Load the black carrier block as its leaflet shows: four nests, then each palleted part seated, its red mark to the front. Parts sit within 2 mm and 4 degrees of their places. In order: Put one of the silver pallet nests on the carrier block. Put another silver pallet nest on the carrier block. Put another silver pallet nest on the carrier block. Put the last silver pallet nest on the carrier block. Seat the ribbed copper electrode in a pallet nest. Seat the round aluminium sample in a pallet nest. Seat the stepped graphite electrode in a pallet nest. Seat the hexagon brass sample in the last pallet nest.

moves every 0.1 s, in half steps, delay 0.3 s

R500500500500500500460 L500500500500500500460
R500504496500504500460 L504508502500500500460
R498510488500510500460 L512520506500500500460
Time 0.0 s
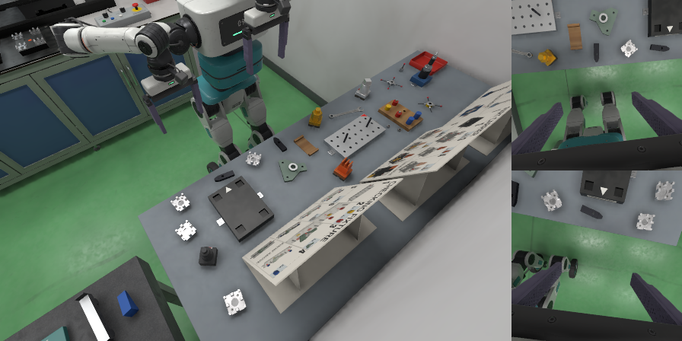C557 R431647396500600500423500436128e363593424 L501626438500600500423500436128e546576496

R495520474500524500500 L528542513500500500460
R493534458500538500460 L547566521
R490548442500552500500 L559584524
R490558428500564500500 L563592528
R488564420498570500500 L561594528e559540534
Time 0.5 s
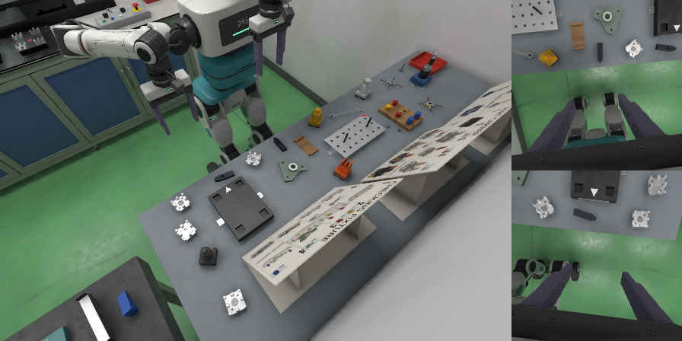C557 R430652390500600500413500451073e364594423 L507635441500600500423500436080e554580498

R486568416498574500500 L557588526
R484568416498576500500 L541570519
R486568414498576500500 L520548509
R488566416498574500500 L506526504
R488564418498572500500 L500510500
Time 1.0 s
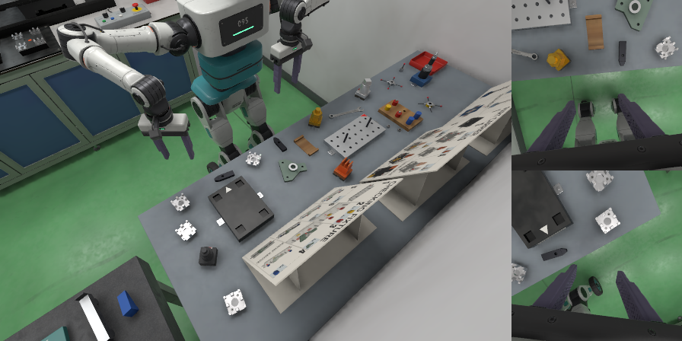C557 R427668371500600501400500509073e368593419 L521657448500600500423500436080e568589506

R490558430496562500500
R492550446496548500500
R497542464498530498500
R499534482498514498500
R500522494
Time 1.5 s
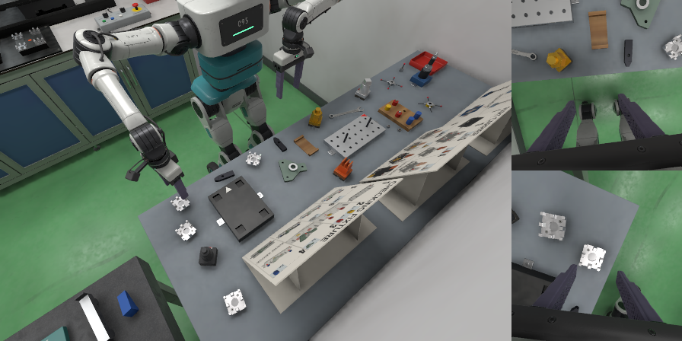C557 R423686350499600501427499568073e382593409 L523662449500600500423500436080e570593507

hold
hold
hold
R500504500
R502518502
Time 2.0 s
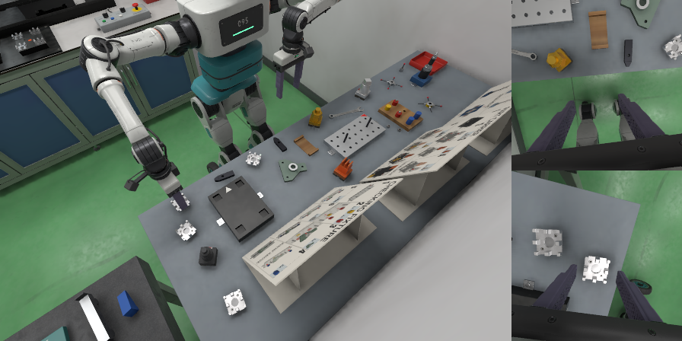C557 R423692347500600500434500575073e387595406 L523662449500600500423500436080e570593507

R504534502
R504536500
R502530500500500500467
R500518500
hold
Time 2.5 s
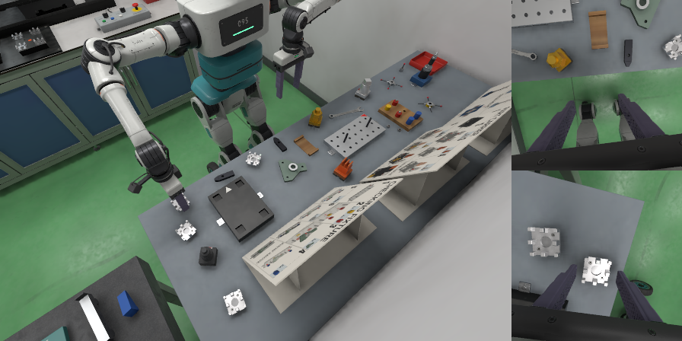C557 R423697347500600500434500575073e387597405 L523662449500600500423500436080e570593507

hold
hold
R500500500
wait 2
R502488500
R504472500
R514452502500502500500
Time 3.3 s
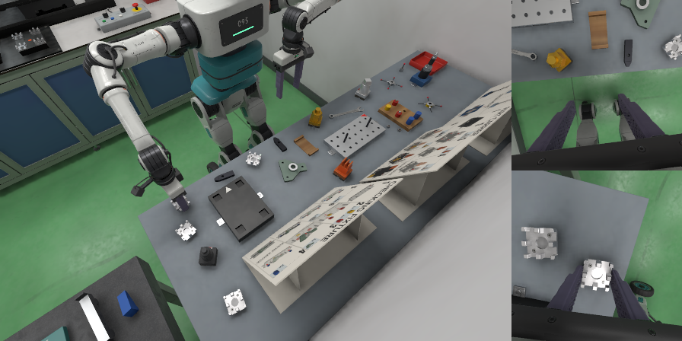C557 R423700347500600500434500575050e389598404 L523662449500600500423500436080e570593507

R530440503
R556444506500504500500
R582458508500506500500 L502500500
R598474509500508500500
R602490509502508500500
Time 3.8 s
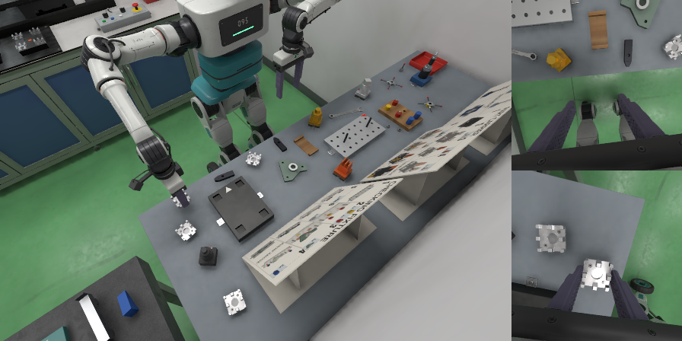C557 R427691347500600500434500576050e389594405 L523662449500600500423500436080e570593507

R588506507500506500500
R566520506500504498500
R536524503
R510524500
R500514500
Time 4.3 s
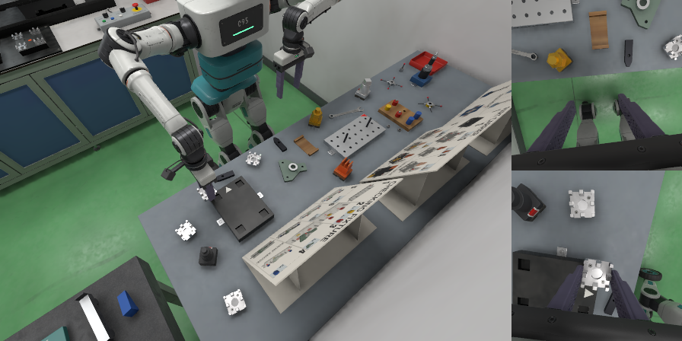C557 R454686350499600500440499580050e409590401 L523662449500600500423500436080e570593507

hold
R500500500
hold
hold
R500504498
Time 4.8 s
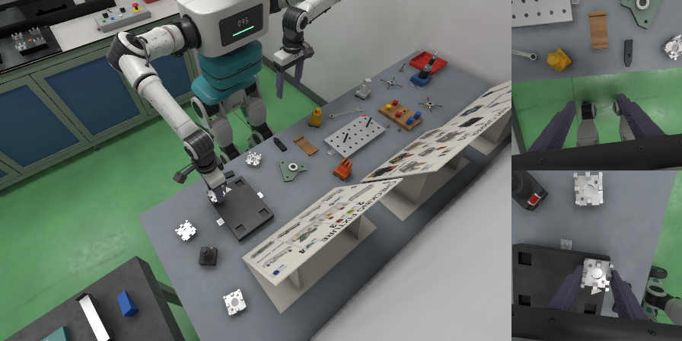C557 R457690350500600500440500580050e410591401 L523662449500600500423500436080e570593507

R500508498
R500510500
R500510500
R500510500
R500508500
R500508500
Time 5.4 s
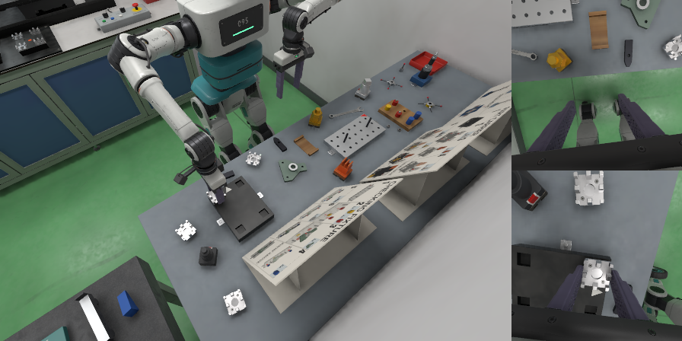C557 R457692350500600500440500580050e411592400 L523662449500600500423500436080e570593507

R500510500
R500512500
R500508500
R500504500
hold
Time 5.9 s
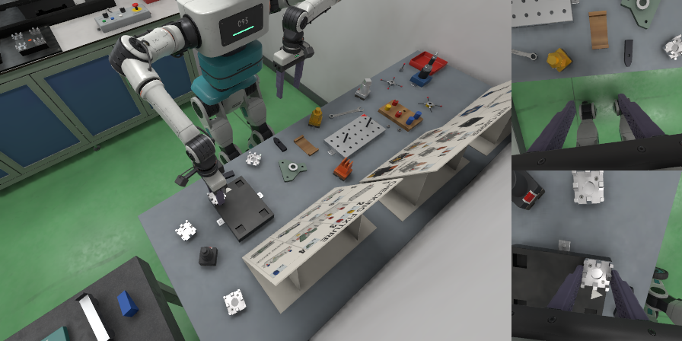C557 R457694350500600500440500580050e411593400 L523662449500600500423500436080e570593507

hold
R500502500500500500516
hold
hold
hold
hold
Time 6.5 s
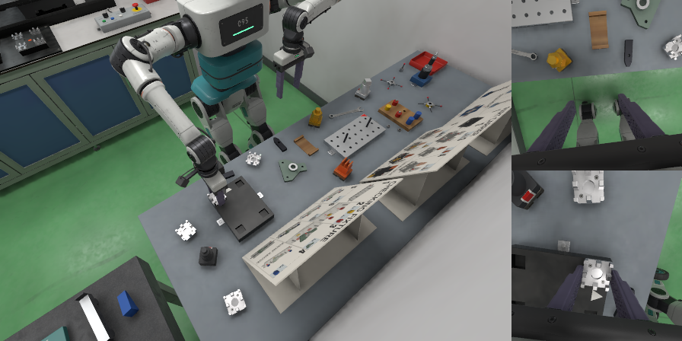C557 R457695350500600500440500580050e412594400 L523662449500600500423500436080e570593507

hold
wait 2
R500488500
R500474500
R504464508500498500500
R513462518500492500507
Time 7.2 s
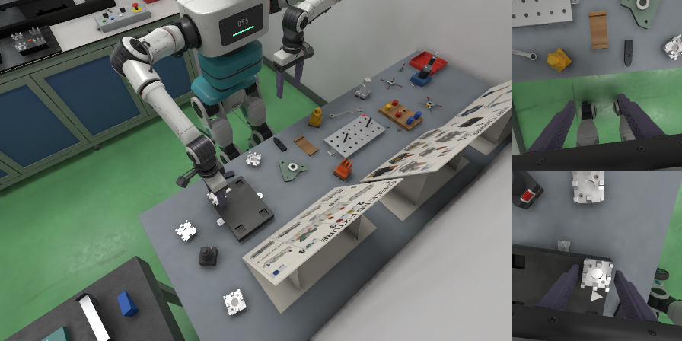C557 R457695350500600500440500580066e411593400 L523662449500600500423500436080e570593507

R529472539500484500500
R544486561500476500500
R556496578500468502500
R563500588500464500500e514488504
R565502590502464500500e512498500
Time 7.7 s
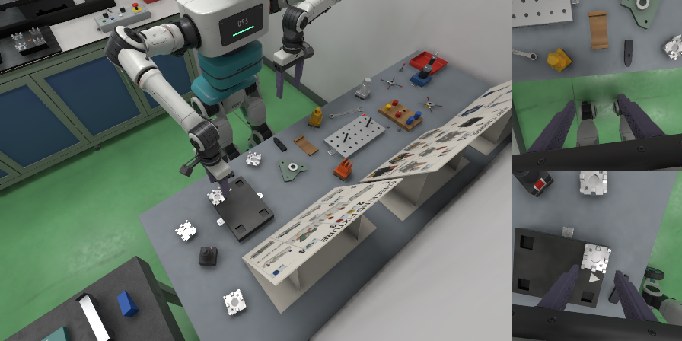C557 R462687358500600500431500573067e411587402 L523662449500600500423500436080e570593507

R563502588502464500500e524498499
R563502588502464500500e526504497
R560502584502466500500e530504497
R548508567500472500500e530506497
R535516547500480498500e520518491
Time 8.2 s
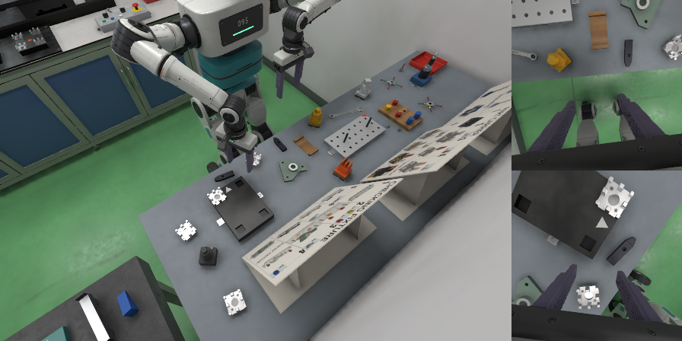C557 R478687381500600500412500548073e415584403 L523662449500600500423500436080e570593507

R519522525502490498500e510522490
R504522510e506514494
R500514502e502508496
hold
R502500500
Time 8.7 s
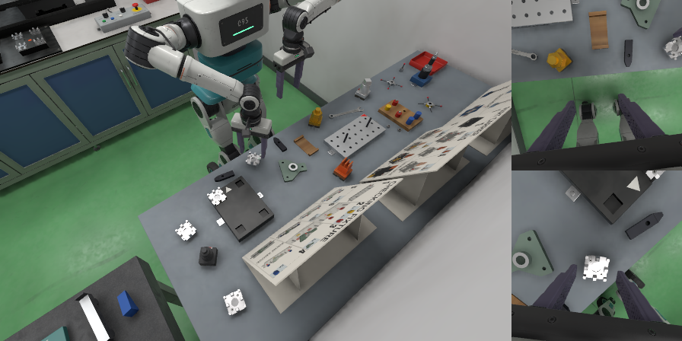C557 R488691394500600500405500530073e422588401 L523662449500600500423500436080e570593507

hold
R500504500
R500518500
R502532498
R502536498
R500532500500500500467
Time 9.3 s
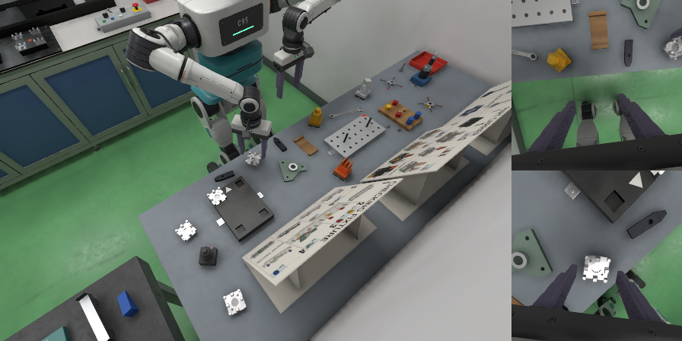C557 R488694395500600500405500530073e423589401 L523662449500600500423500436080e570593507

R498520500
hold
hold
R500500500
hold
